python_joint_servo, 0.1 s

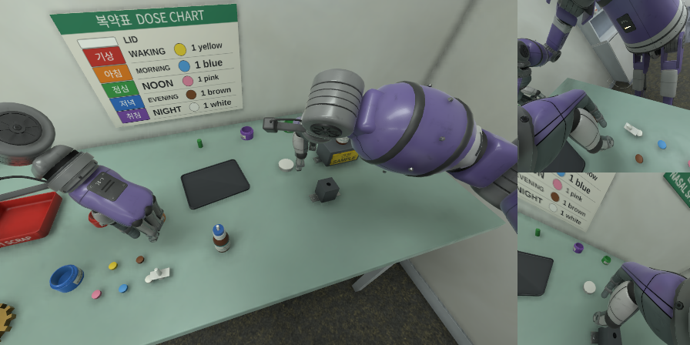R joints 81 54 -56 127 40 -101 78, 483 -210 977, 0 0 -100, 93 -36 0, 17, tips 15 24 125, 15 69 126, 7 43 74, -10 41 66. L joints 131 51 -120 109 133 -59 -81, 394 130 955, 0 0 -100, 48 88 0, 10, tips 15 -29 125, 16 -64 125, 6 -44 74, -10 -40 66. Torso joints 438. Base. Head -16 47. Camera 160 -22 1320, 65 -19 -73, -28 -96 0
right.servo_j([1.412, 0.935, -0.977, 2.222, 0.690, -1.762, 1.358])
right.gripper.move(0.017)
right.move_thumb(0.015, 0.024, 0.125)
right.move_index(0.015, 0.069, 0.126)
right.move_middle(0.007, 0.043, 0.074)
right.move_ring(-0.010, 0.041, 0.066)
left.servo_j([2.280, 0.887, -2.091, 1.894, 2.319, -1.028, -1.422])
left.gripper.move(0.010)
left.move_thumb(0.015, -0.029, 0.125)
left.move_index(0.016, -0.064, 0.125)
left.move_middle(0.006, -0.044, 0.074)
left.move_ring(-0.010, -0.040, 0.066)
torso.move(0.438)
base.move(0.000, 0.000, 0.000)
head.move(-0.279, 0.825)

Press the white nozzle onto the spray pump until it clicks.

right.servo_j([1.411, 0.944, -0.973, 2.188, 0.676, -1.770, 1.371])
right.move_middle(0.007, 0.044, 0.073)
left.servo_j([2.313, 0.961, -2.153, 2.021, 2.247, -0.878, -1.249])
left.move_index(0.015, -0.065, 0.125)
left.move_middle(0.006, -0.043, 0.073)
head.move(-0.278, 0.824)
